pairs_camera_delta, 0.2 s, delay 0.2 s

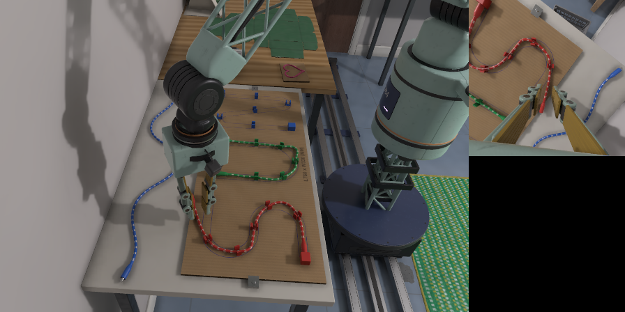R -90 124 877, -5 72 69, -91 25 -33, 28. Camera 757, 4 -72 -70

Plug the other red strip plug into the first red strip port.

position x=-19 y=-28 z=+31 rotation rx=+0.1 ry=+1.7 rz=+0.9
